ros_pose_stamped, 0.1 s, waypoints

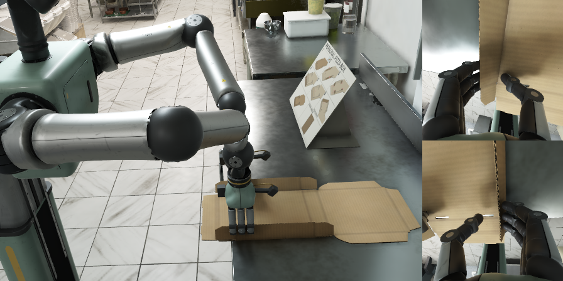R 521 -68 41, 1 7 -100, -1 -100 -7, 34, tips 0 -27 145, 23 25 146, 0 25 147, -23 26 147. L 521 122 26, 1 19 -98, 2 -98 -19, 30, tips 0 24 145, 23 -24 147, 0 -24 147, -23 -24 147. Base. Camera 507 -946 812, -5 86 -50, 100 2 -6
right_pose: {position: {x: 0.5207, y: -0.0679, z: 0.0409}, orientation: {x: -0.999, y: 0.004, z: -0.005, w: 0.037}}
right_gripper: {position: 0.0343}
right_thumb: {thumb_x: 0.0000, thumb_y: -0.0266, thumb_z: 0.1453}
right_index: {index_x: 0.0230, index_y: 0.0248, index_z: 0.1464}
right_middle: {middle_x: 0.0000, middle_y: 0.0254, middle_z: 0.1469}
right_ring: {ring_x: -0.0230, ring_y: 0.0257, ring_z: 0.1471}
left_pose: {position: {x: 0.5205, y: 0.1222, z: 0.0258}, orientation: {x: -0.995, y: -0.007, z: -0.006, w: 0.098}}
left_gripper: {position: 0.0304}
left_thumb: {thumb_x: 0.0000, thumb_y: 0.0243, thumb_z: 0.1451}
left_index: {index_x: 0.0230, index_y: -0.0241, index_z: 0.1466}
left_middle: {middle_x: 0.0000, middle_y: -0.0238, middle_z: 0.1466}
left_ring: {ring_x: -0.0230, ring_y: -0.0238, ring_z: 0.1466}
base: {forward: 0.0000, left: 0.0000, turn_left: 0.000}

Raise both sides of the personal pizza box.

right_pose: {position: {x: 0.5205, y: -0.0643, z: 0.0405}, orientation: {x: -0.997, y: 0.004, z: -0.003, w: 0.073}}
right_gripper: {position: 0.0181}
right_thumb: {thumb_x: 0.0000, thumb_y: -0.0263, thumb_z: 0.1454}
right_index: {index_x: 0.0230, index_y: 0.0213, index_z: 0.1459}
right_middle: {middle_x: 0.0000, middle_y: 0.0194, middle_z: 0.1452}
right_ring: {ring_x: -0.0230, ring_y: 0.0215, ring_z: 0.1462}
left_pose: {position: {x: 0.5200, y: 0.1076, z: 0.0305}, orientation: {x: -0.991, y: -0.006, z: -0.006, w: 0.137}}
left_gripper: {position: 0.0361}
left_thumb: {thumb_x: 0.0000, thumb_y: 0.0318, thumb_z: 0.1473}
left_index: {index_x: 0.0230, index_y: -0.0215, index_z: 0.1457}
left_middle: {middle_x: 0.0000, middle_y: -0.0213, middle_z: 0.1451}
left_ring: {ring_x: -0.0230, ring_y: -0.0238, ring_z: 0.1465}
base: {forward: -0.0001, left: -0.0002, turn_left: 0.000}
